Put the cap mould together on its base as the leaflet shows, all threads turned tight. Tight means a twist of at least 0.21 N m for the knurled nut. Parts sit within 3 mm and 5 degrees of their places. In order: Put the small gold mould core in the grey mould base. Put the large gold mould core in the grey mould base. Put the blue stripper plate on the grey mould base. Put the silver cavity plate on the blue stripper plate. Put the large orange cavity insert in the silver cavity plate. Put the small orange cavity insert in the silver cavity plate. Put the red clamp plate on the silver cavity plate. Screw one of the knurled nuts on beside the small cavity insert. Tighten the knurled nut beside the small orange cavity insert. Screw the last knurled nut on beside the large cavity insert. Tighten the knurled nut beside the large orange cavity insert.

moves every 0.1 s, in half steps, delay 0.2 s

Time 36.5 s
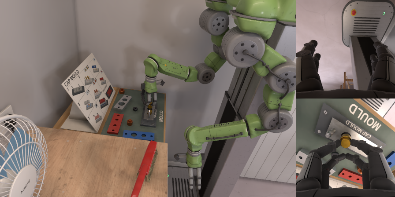C532 R516664498500600500546500411018t518484646i518517646m482506643r482493642e590615511 L575707414517599499505500600126t518574647i518426647m482426647r482574647e628604402

hold
hold
hold
R500504500
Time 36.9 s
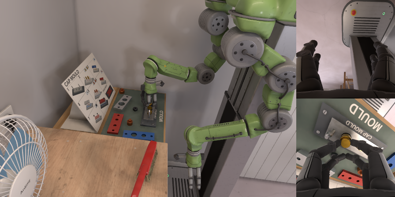C532 R516665498500600500546500411018t518484646i518517646m482506643r482493642e590615511 L575707414517599499505500600126t518574647i518426647m482426647r482574647e628604402

R500510498
R502512498
R502512500
R500514500
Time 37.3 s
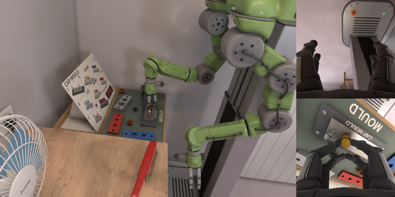C532 R516666498500600500546500411018t518484646i518517646m482506643r482493642e590615511 L575707414517599499505500600126t518574647i518426647m482426647r482574647e628604402

R500514500
hold
R500502500
hold
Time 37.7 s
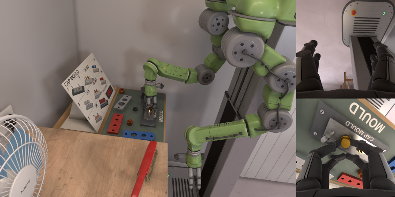C532 R516669498500600500546500411018t518483646i518517646m482506643r482493642e591616511 L575707414517599499505500600126t518574647i518426647m482426647r482574647e628604402

hold
R500498500t500508497i500487496m500496499r500504499
R500494500t500503499i500496499m500499500r500501500
R500482500t500499500i500501500m500501500r500499500
R500470500t500499500
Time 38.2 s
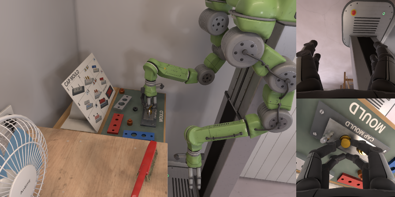C532 R516669498500600500546500411018t518483646i518518646m482506643r482493643e591616511 L575707414517599499505500600126t518574647i518426647m482426647r482574647e628604402

R500476500t500498500i500501500m500502500r500498500
Rt500495500i500505500m500510501r500491501
Ri500504500m500512502r500489502
Rm500512503r500489503
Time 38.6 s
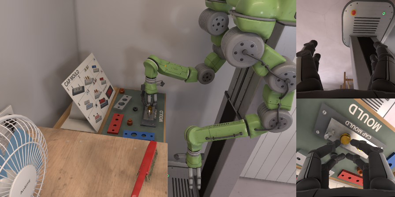C532 R516664498500600500546500411021t518481647i518519646m482508643r482491643e590615511 L575707414517599499505500600126t518574647i518426647m482426647r482574647e628604402

R498496498t500498500i500502500m500508502r500492502
R496474485500504500500t500493500i500507500m500511502r500490502
R493448466500510500500t500488500i500512500m500514501r500486501
R486432425500520500500t500484500i500516500m500518501r500483501
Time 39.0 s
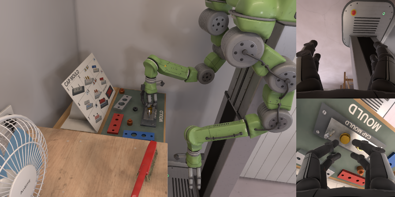C532 R516664497500600500545500411030t518477646i518523646m482521646r482479646e590615511 L575707414517599499505500600126t518574647i518426647m482426647r482574647e628604402

R479434383500532500500t500483500i500518500m500519500r500481500
R473468358500538500500t500483500i500518500m500519500r500481500e423490463
R471514349498540500500i500513500e428506447
R472566351498540500500 Le498498502
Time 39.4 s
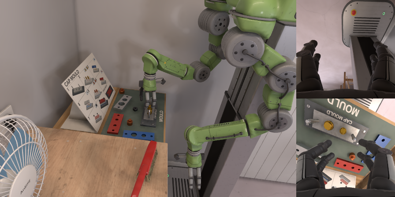C532 R512651479499600501529501404067t518458647i518541647m482541647r482460647e582611509 L575707414517599499505500600126t518574647i518426647m482426647r482574647e628604402

R474596364498538500500
R482584404496526501500
R491558446496516501500
R498528477
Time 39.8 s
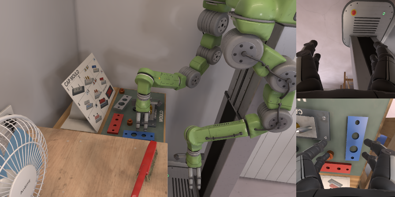C532 R507665449501600502502502400085t518449647i518551647m482551647r482450647e567615497 L575707414517599499505500600126t518574647i518426647m482426647r482574647e628603402

hold
hold
hold
R500520502t500505500i500497500m500498500r500503500
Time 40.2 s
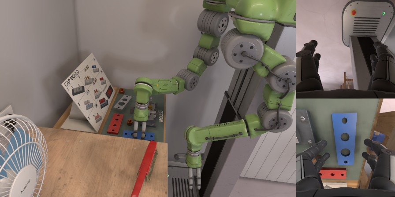C532 R506670444500600501497501400085t518449647i518551647m482551647r482449647e564618493 L575707414517599499505500600126t518574647i518426647m482426647r482574647e628603402

R498538502t500510500i500492500m500492500r500508500
R498532502t500513500i500488500m500489500r500512500
R500516502t500509500i500488500m500489500r500512500
R502506502i500488500m500488500r500512500
